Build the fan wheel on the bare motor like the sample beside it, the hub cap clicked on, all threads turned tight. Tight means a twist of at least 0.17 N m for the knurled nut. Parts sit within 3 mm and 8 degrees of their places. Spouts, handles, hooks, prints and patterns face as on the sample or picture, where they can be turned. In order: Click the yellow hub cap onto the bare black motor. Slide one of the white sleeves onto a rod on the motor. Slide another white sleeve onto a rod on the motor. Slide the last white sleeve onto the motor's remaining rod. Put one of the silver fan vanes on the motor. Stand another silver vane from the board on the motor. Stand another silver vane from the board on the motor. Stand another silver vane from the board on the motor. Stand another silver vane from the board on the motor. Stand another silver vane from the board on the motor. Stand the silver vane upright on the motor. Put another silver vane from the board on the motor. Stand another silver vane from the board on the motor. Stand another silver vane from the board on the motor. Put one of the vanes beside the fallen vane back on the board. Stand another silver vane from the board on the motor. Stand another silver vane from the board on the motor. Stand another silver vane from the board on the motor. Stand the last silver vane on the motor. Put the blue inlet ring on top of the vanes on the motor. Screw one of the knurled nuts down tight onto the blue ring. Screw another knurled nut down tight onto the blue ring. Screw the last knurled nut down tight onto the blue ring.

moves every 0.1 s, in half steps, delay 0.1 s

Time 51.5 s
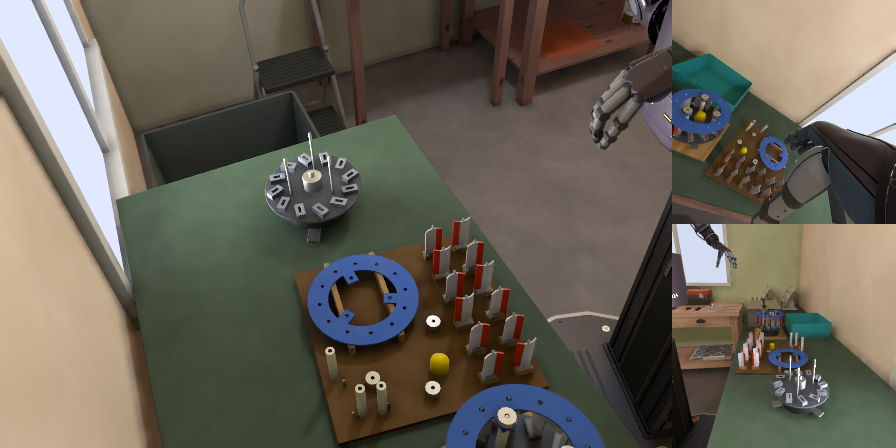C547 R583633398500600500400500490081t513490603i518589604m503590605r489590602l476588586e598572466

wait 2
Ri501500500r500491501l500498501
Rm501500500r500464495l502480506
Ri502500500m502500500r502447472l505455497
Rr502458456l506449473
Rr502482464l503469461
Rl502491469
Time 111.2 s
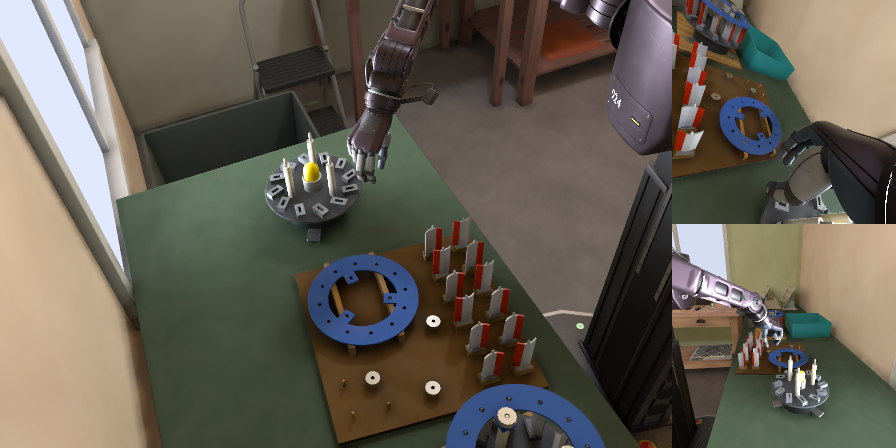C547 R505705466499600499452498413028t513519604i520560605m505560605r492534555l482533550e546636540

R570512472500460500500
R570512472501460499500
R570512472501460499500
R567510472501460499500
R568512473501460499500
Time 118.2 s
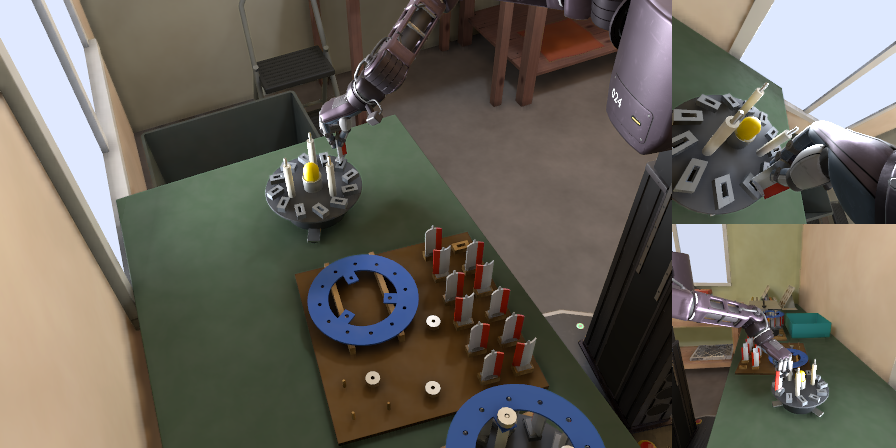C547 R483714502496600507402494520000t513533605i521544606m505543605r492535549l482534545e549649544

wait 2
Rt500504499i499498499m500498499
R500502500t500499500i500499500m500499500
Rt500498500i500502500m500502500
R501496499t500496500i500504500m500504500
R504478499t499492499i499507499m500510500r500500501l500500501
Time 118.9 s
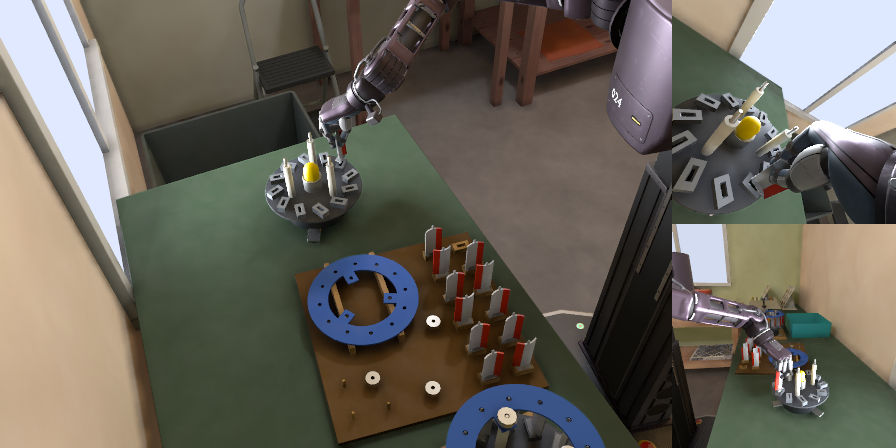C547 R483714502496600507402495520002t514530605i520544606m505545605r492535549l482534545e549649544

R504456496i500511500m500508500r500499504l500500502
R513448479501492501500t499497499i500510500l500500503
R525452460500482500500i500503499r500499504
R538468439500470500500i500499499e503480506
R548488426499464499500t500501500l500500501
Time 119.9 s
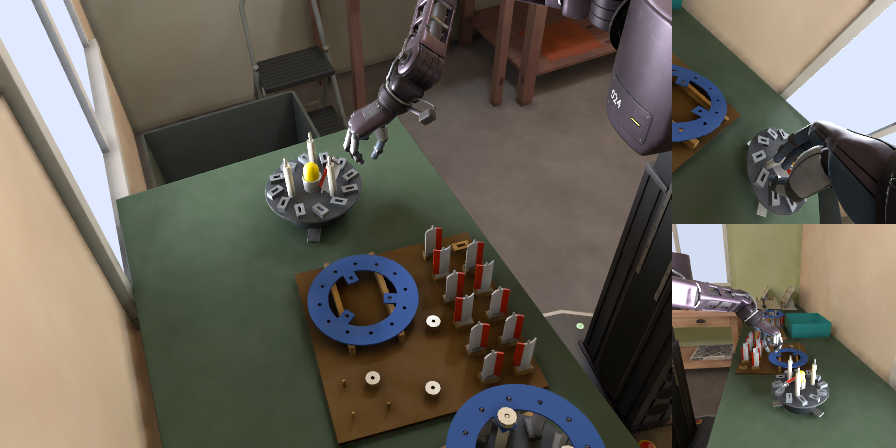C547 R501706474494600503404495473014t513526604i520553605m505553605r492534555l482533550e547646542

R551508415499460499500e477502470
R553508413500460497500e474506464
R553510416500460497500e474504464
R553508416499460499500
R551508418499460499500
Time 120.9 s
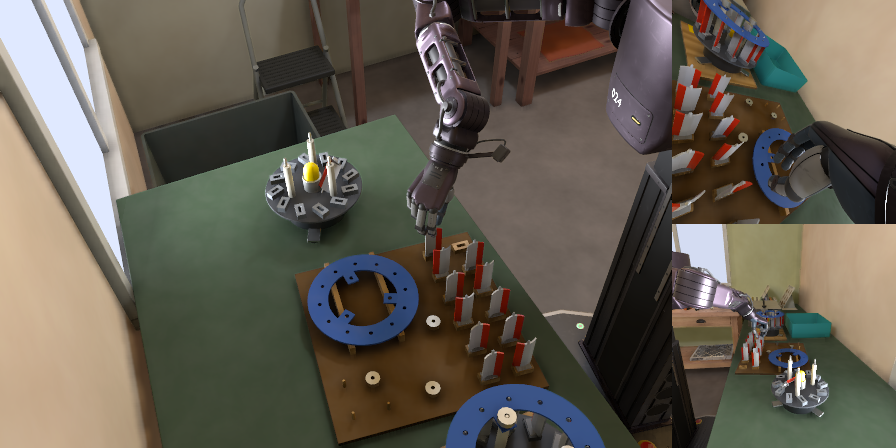C547 R528710431497600500446498416014t513526604i520553605m505553605r492534555l483533550e534649516

R551506418501460499500e479496426
R551506418501460499500e483498422
R551508418500460497500e488496421
R553508416500460497500e492494414
R553508416500460500500e496492409
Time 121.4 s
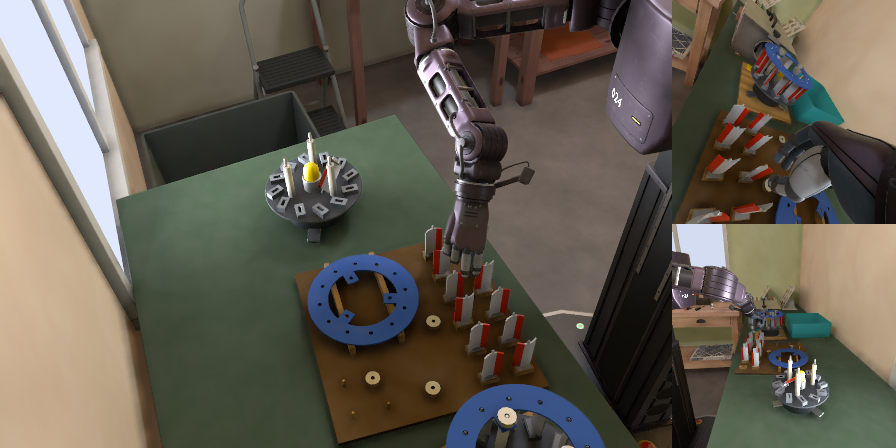C547 R542712410499600500480499402014t513526604i520553605m505553605r492534555l483533550e530648495

R553508416500460500500e500488411
R553510416501460499500e508488404
R553512416501460499500e515488400
R548516420500462500500e520504408
R538526441499472499500e520534440
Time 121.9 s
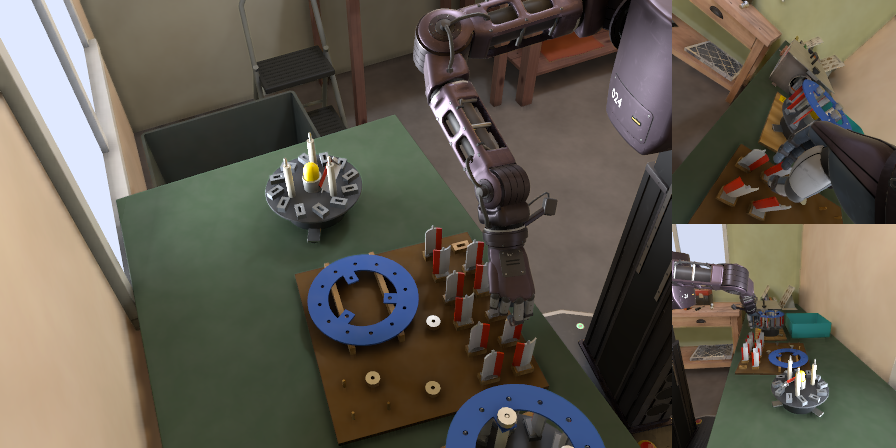C547 R555716389499600501516501401014t513526604i520553605m505553605r492534555l483533550e533646471

R525534465499482499500e516552468
R512526486e509538492
hold
hold
hold
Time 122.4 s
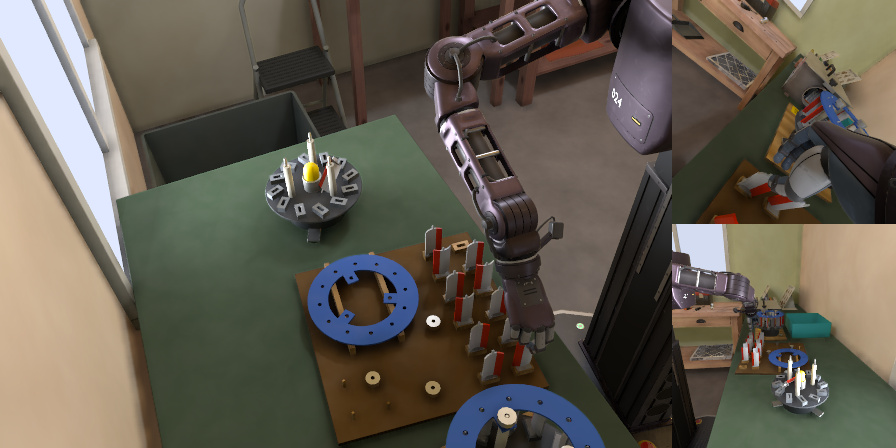C547 R558721384500600500524500403014t513526604i520553605m505553605r492534555l483533550e535653467

hold
hold
hold
R500500500
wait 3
R501518501e503526509
R501536504e507548510
R501542501e511556512
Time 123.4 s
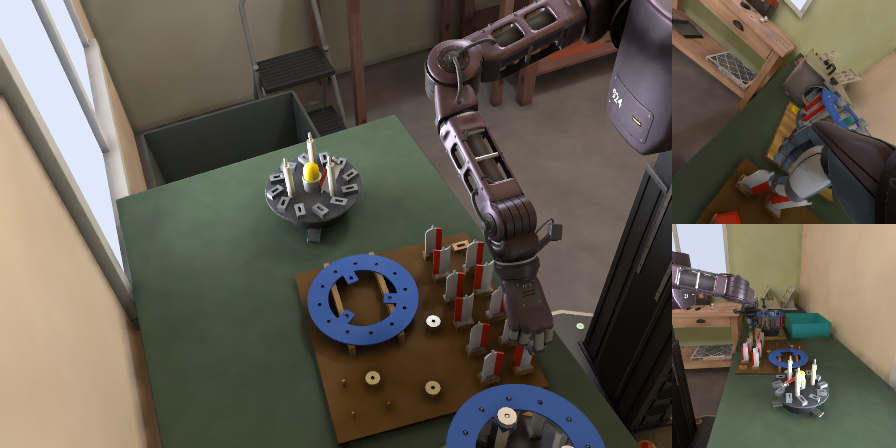C547 R558724385500600500524500403014t513526604i520553605m505553605r492534555l483533550e536658468

R500534500e513550507
R503520500500502500500e508532506
hold
hold
hold
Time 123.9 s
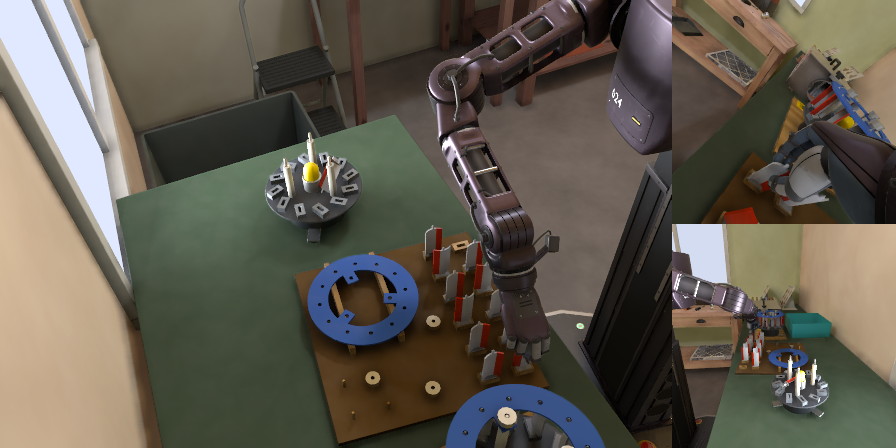C547 R558729385500600500523500403014t513526604i520553605m505553605r492534555l483533550e537665469

R500500500t500504500i500495500m500495500
hold
Rt500504500i500495500m500495500
Rt500504500i500495500m500495500
Ri500495500m500495500
Rt500504500i500495500m500495500
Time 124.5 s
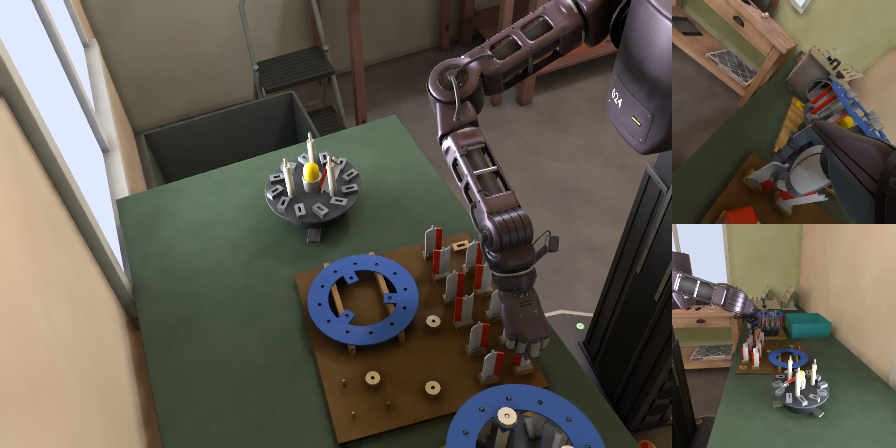C547 R558729385500600500523500403001t513531604i520545606m505545605r492534555l483533550e537665469

R501496499t499500500i499498500m500499500
R503478500t500505498i499498498m500499498r500500499l500500499e498500504
R501454501t501506497i499497498m500498498r500500497l500500498e494494511
R494428511500504500500t501508498i499497499m500496499e485476522
R487408521500508500500l500500498
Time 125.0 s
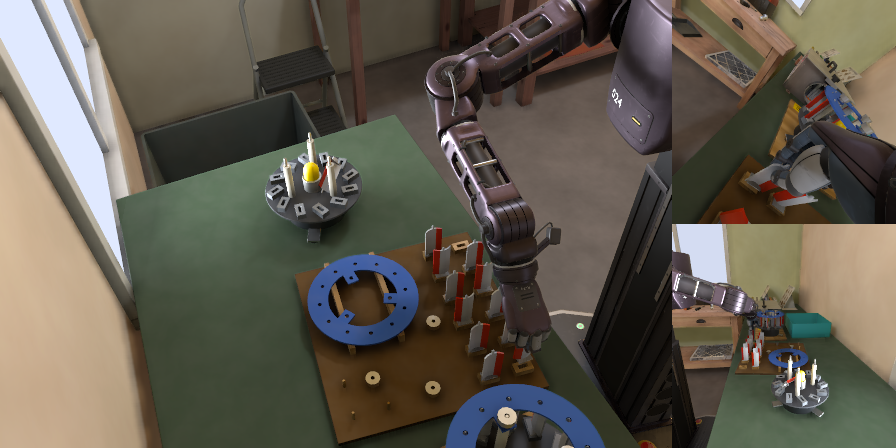C547 R557720386500600500522500402000t513532604i520544606m506544605r492534553l482533549e536662472

R478404538500514500500i499496499r500500498l500500498
R469410552500518500500m499496498
R458430568500524500500
R449450582500528500500r499501499l500501498
R443468591500532500500
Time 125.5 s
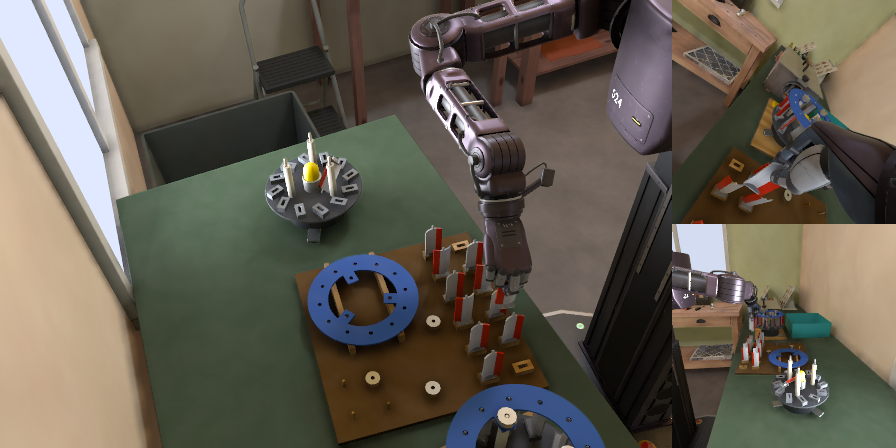C547 R547700401500600499503499400000t513532605i520543606m505544606r492534551l482533546e530651489

R441478592500534500500e502478600
R441484592500534500500
R440486591500532500500
R439486592501534501500
R440486594501534501500
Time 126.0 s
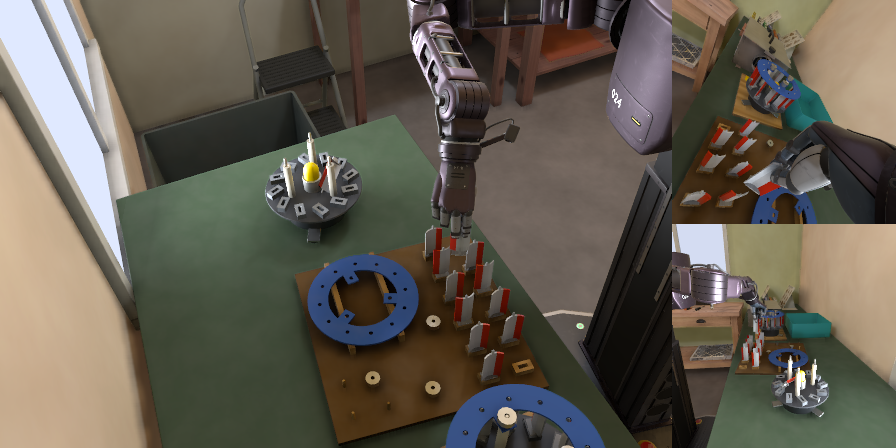C547 R531695425499600499473498404000t513532605i520543606m505544606r491535550l482534545e533647515

R443486591500534500500
R441486592500534500500
R441486592500534500500e538482572
R441486592500534500500
R439486592501534501500
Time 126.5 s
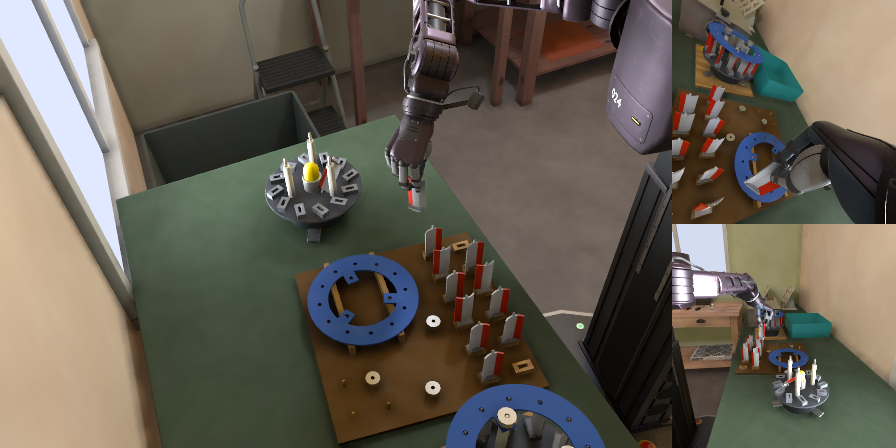C547 R515692450499600498445498416000t513532605i520543606m505544606r491535550l482534545e542644535

R440486591501534501500
R440486594501534501500
R441484592500534500500
R440484591501534501500
R440486591501534501500
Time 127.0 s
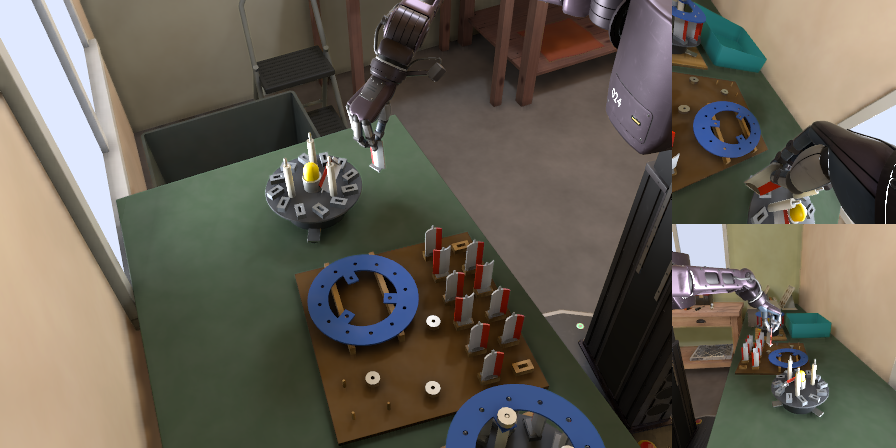C547 R498688474498600499422498437000t513532605i520543606m505544606r491535550l482534545e552642547

R439486592500534503500e524488525
R440486591500534503500
R441488592501534501500
R443496591501532501500
R449522580501530501500
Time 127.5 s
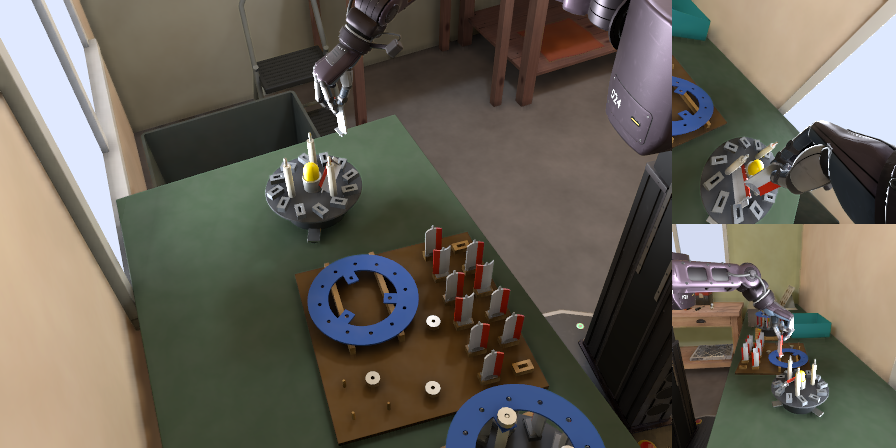C547 R482686498497600499407497463000t513532605i520543606m505544606r491535550l482534545e556641551

R458552563501524501500
R474582539501516501500
R487598518
R498588504e496524493
R503566497e496518493
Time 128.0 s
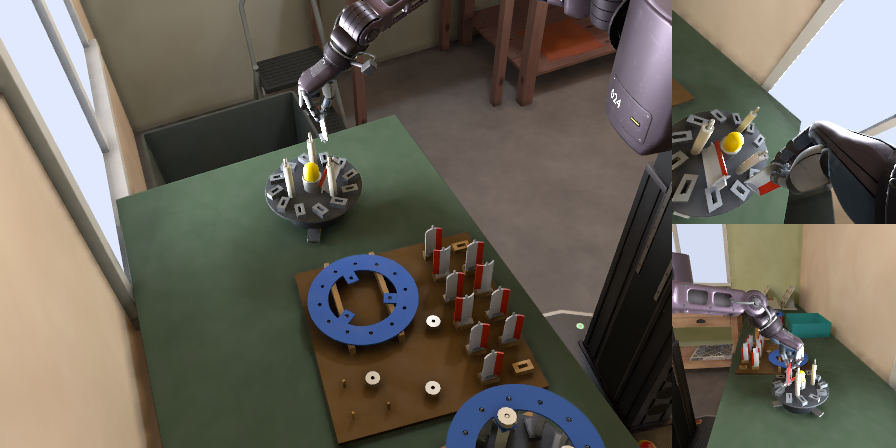C547 R475705508497600500403497475000t513532605i520543606m505544606r491535550l482534545e555648549

R504534496
R503512497500502500500
hold
hold
hold
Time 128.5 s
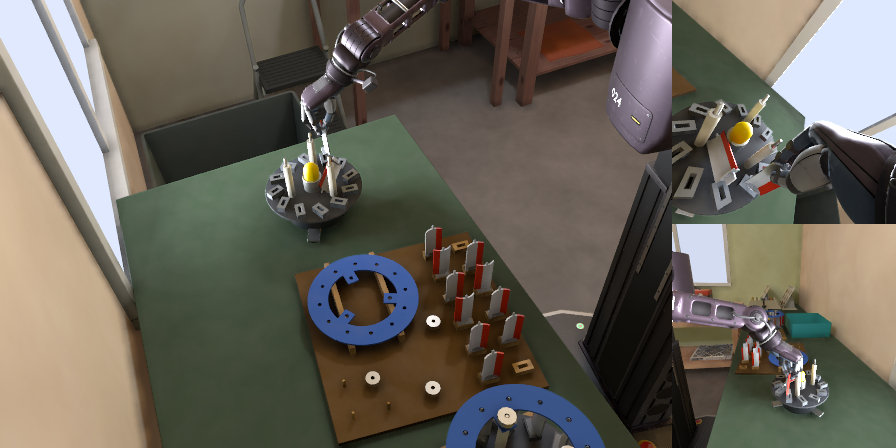C547 R475710508496600500403496476000t513532605i520543606m505544606r491535550l482534545e554649549

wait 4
R503496497
hold
hold
hold
R501502499498504504500
R503508500498510507500
R503512500498512507500
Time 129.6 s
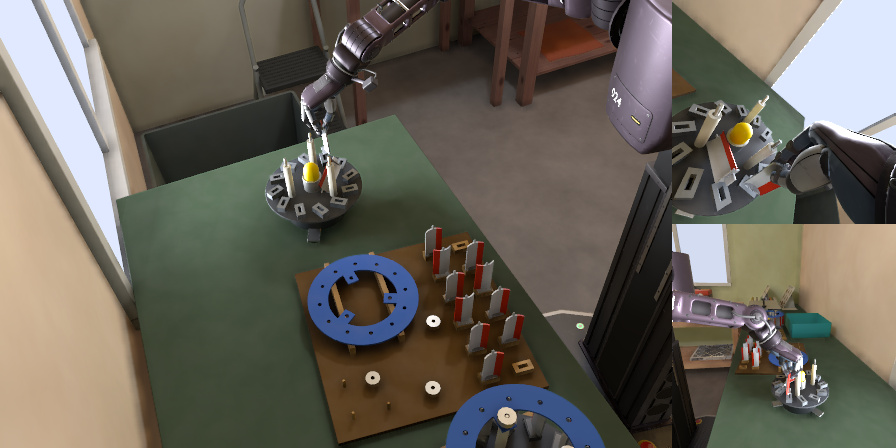C547 R475710508495600499403495478000t513532605i520543606m505544606r491535550l482534545e555650549

R501514499497510506500
R501516499
R501518499
R501512499
hold
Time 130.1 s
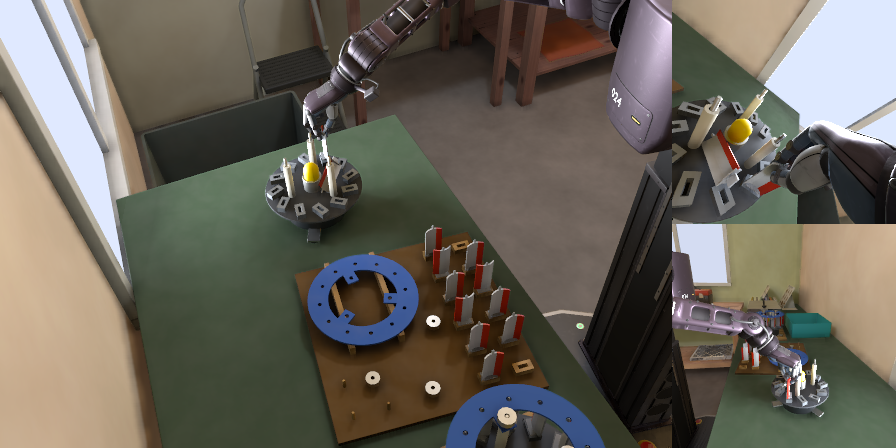C547 R475714508492600498402491483000t513532605i520543606m505544606r491535550l482534545e555652549

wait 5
Rt500503499i500498499m500499499
R501498499t500499500i500499500m500499500
R501496499t500498500i500502500m500502500
R503492497t500496500i500504500m500504500
R503476497t500493500i499507499m500509500r500500501l500500501
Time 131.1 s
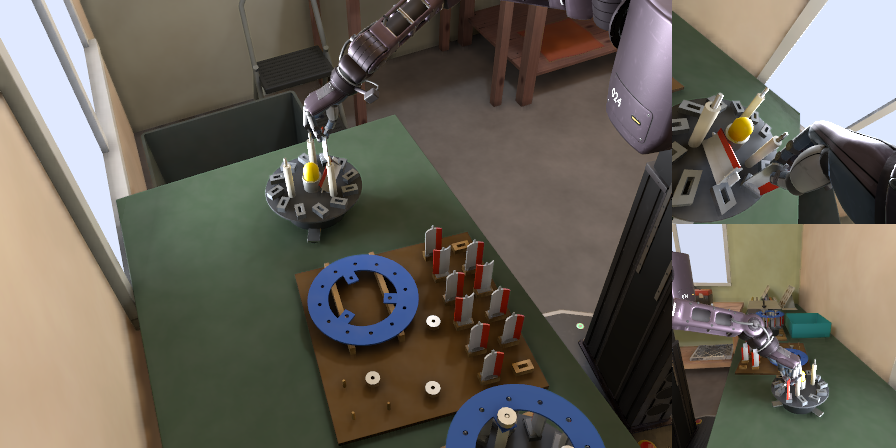C547 R475714508492600498402492483002t513530605i520544606m505545606r491535550l482534545e555652549

R503458494i499506499m500507500r500499502l500500502
R510446482500494500500t500498500i500508499r500499503l500500502
R522448465500484500500i501505500l500500502
R535464444501474499500r500500502
R545486426501466499500r500500502l500500501
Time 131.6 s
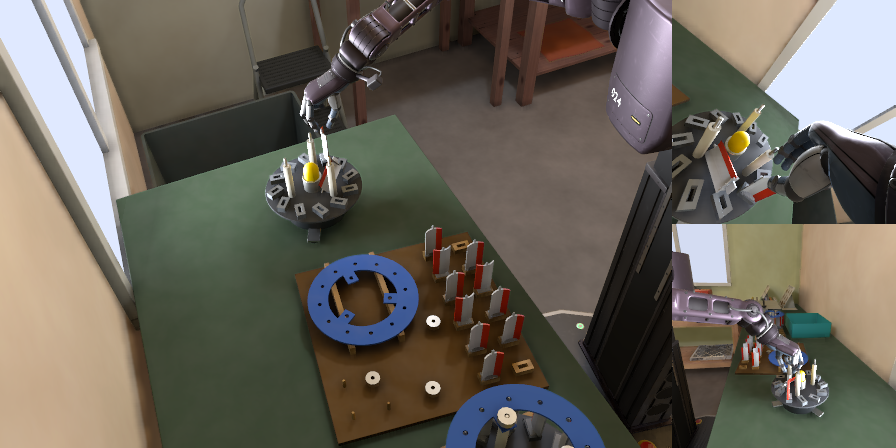C547 R478704504492600498403491476015t513525605i520553605m505553605r491534553l481534548e556648551

R550500416501462499500l501500501e492494494
R551508415500460497500
R551510415500460497500r500500501
R551510415500460497500l500500501
R551510415501462499500
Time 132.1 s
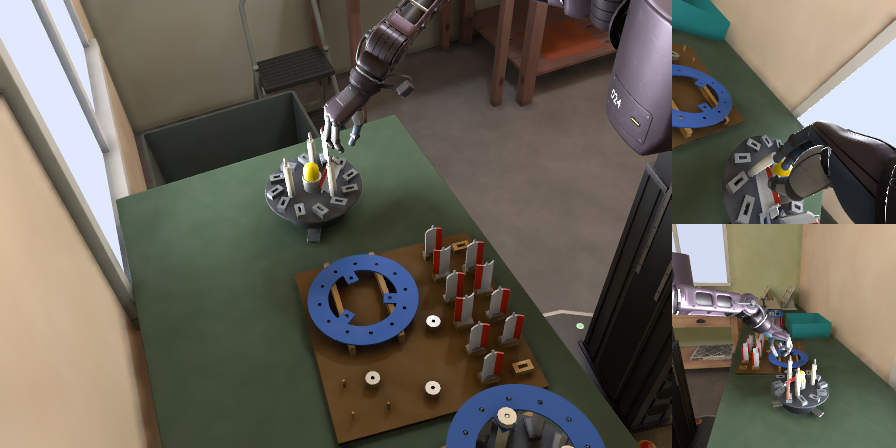C547 R491704483494600497417493444015t513526605i520553606m505553605r491534555l482534549e553648548

R551508415501462499500l500499501
R550508416501462499500
R550510416500462497500
R551510415501460499500e468502461
R551510415501460499500e467500457
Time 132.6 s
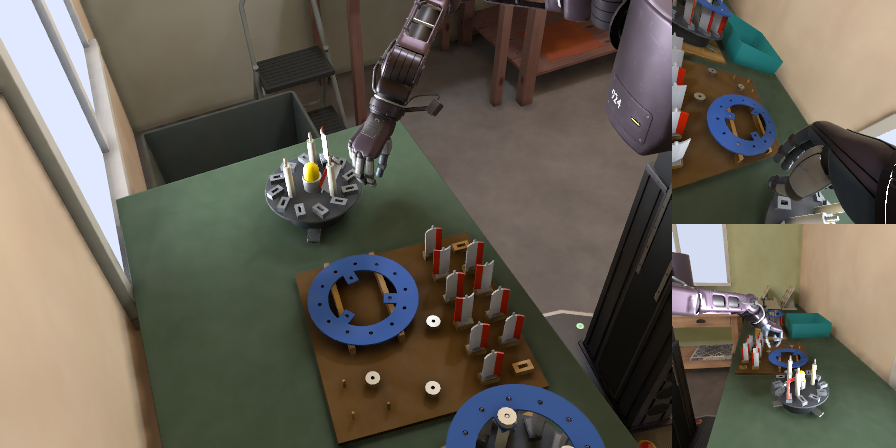C547 R504707461497600496441495420015t513526605i520553606m505553605r491534556l482533550e546650539

R551508415501462499500
R551510418501462499500
R551508415501462499500
R550508416501462499500
R550510416503462500500
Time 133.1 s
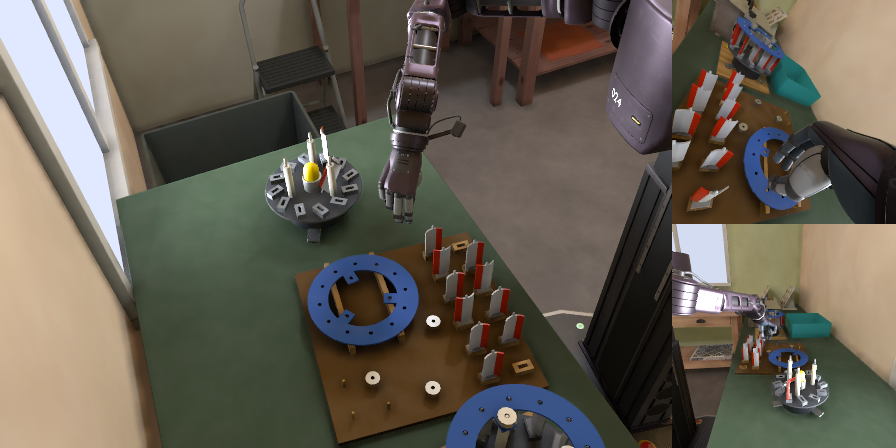C547 R517710440499600497472497404015t513526605i520553606m505553605r491534556l482533550e537652525

R553510416503460500500e470502426
R551510415503460500500
R551510415501462499500
R553516416501462499500
R550524422501464501500
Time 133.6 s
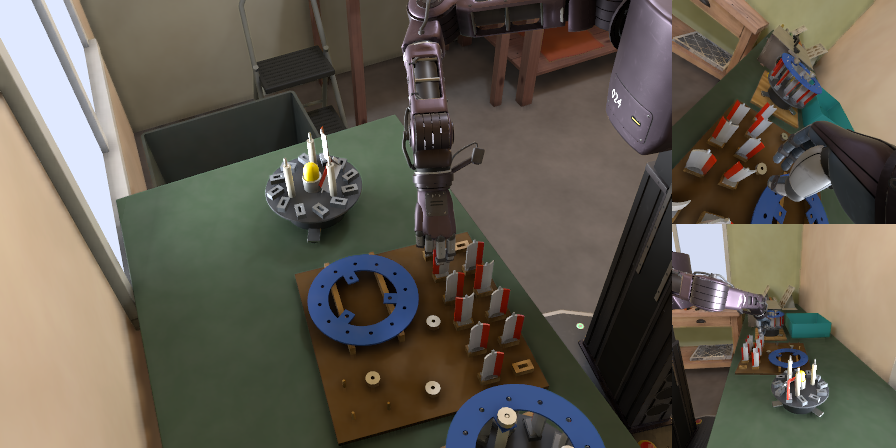C547 R531713418500600500507500400015t513526605i520553606m505553605r491534556l482533550e532654503

R535536444501474501500
R521542466500486500500
R507528487
R503510497
hold
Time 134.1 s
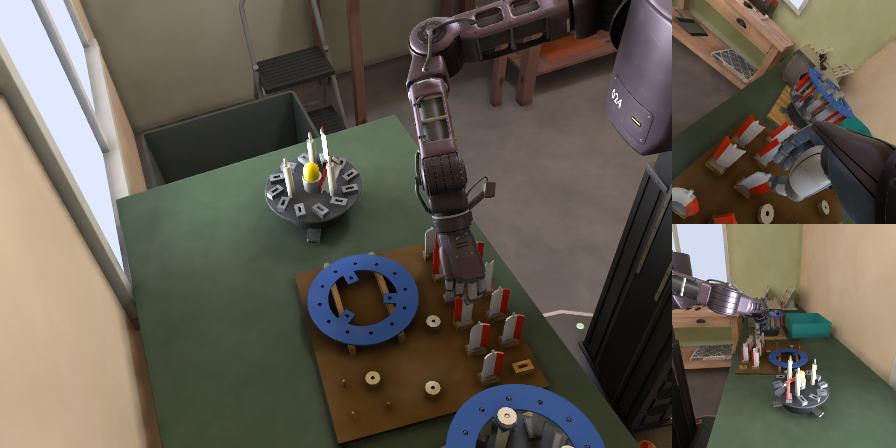C547 R537721408500600500524500403015t513526605i520553606m505553605r491534556l482533550e532660494

hold
hold
R503518500
R503538503e504516496
R503544503
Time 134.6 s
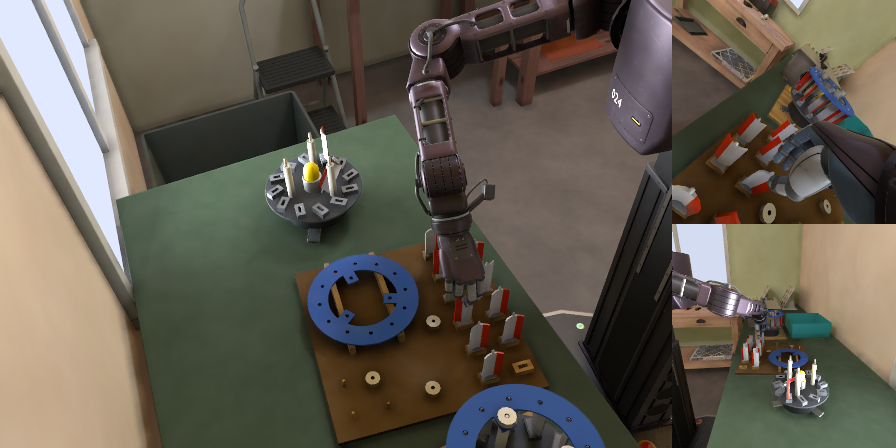C547 R537724409500600500523500403015t513526605i520553606m505553605r491534556l482533550e533662494

R501532499
R503520497
hold
hold
hold
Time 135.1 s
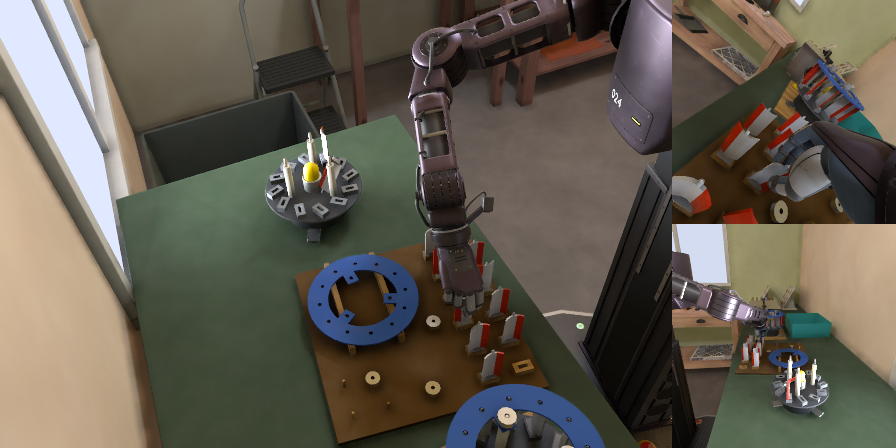C547 R537729408500600500523500403015t513526605i520553606m505553605r491534556l482533550e533664493

Rt500506500i500494500m500495500
hold
Rt500506500i499494500m500494500
Rt500506500i499494500m500494500
Rt500505500i500494500m500494500
Rt500503499i500497499m500498499
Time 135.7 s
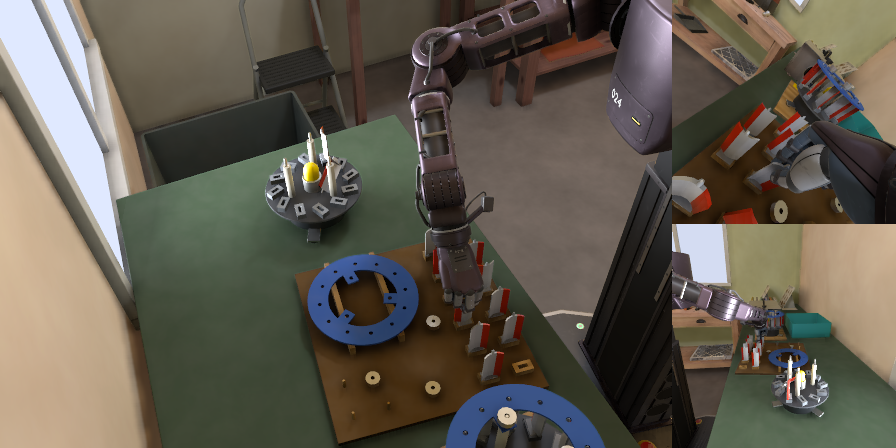C547 R537729408500600500523500403000t513532605i520545606m505545606r491534556l482533550e533664493

Rt501507497i499497498m500498498r500500498l501500498
Ri499499499
R501488499t501508497i500500499r500500497l501500498
R501466499t501507498i500500499l500500498
R500440503500502500500
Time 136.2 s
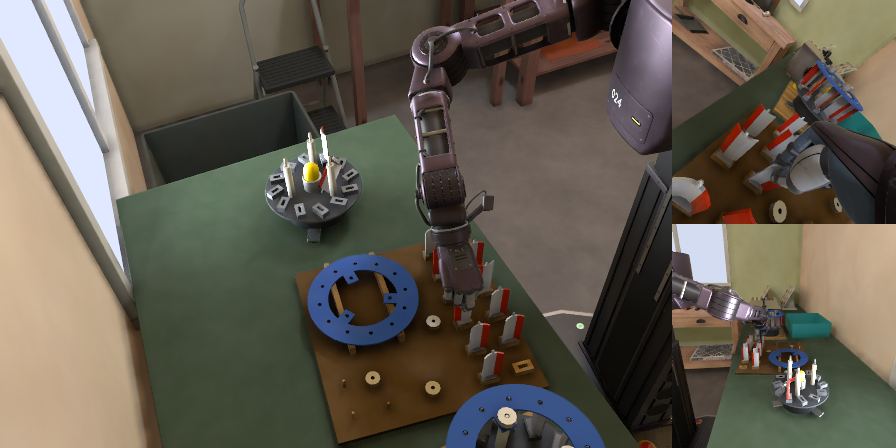C547 R537726408500600500523500403000t512532605i520543606m505545605r492533553l482533547e533663494

R497416508500504500500i500500499r500500498l500501498
R488402517500506500500
R481398529500508500500e492436541
R471408545500514500500e497436555
R459424561500518500500i500501499r500501499
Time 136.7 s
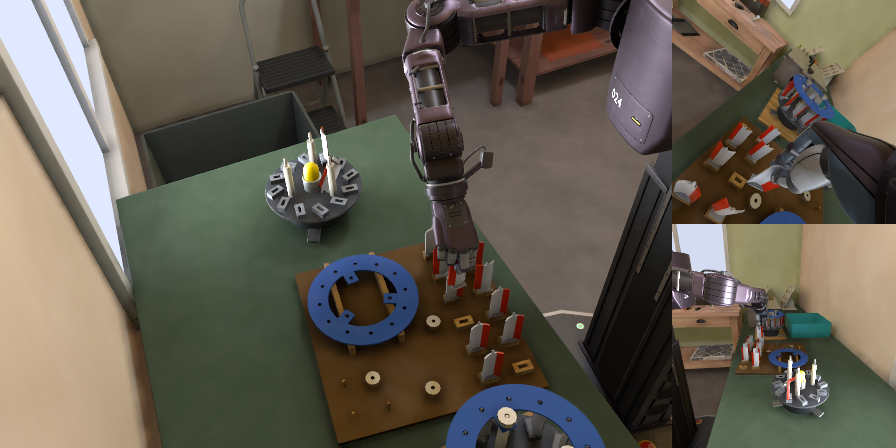C547 R532703415500600500516500401000t512532605i520543606m505545605r492533551l482534546e531648503

R449444574500522500500
R443458582500524500500
R442468586500526500500
R440472588500526500500
R439474586500526500500e530482569
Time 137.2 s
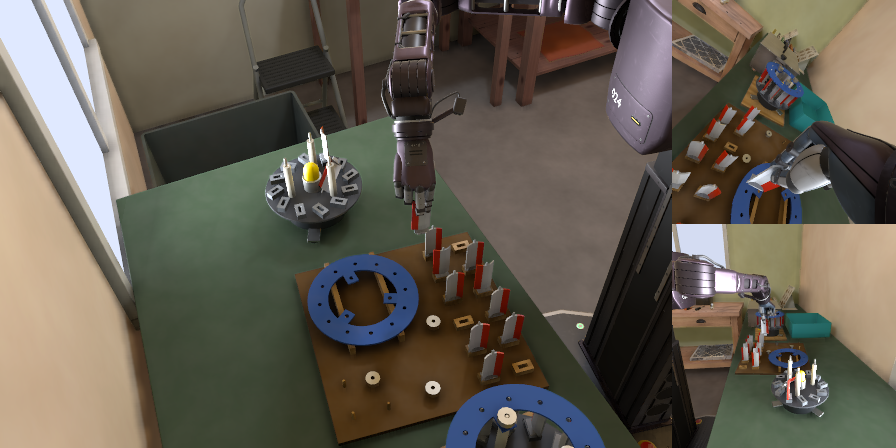C547 R517691436500600499494499400000t512532605i520543606m505545605r492534550l482534545e536642523

R440476585500526500500
R439474586500526500500
R440474588500526500500
R440474588501526501500
R440474588500526503500t502507497i500501499r500501499l500500499
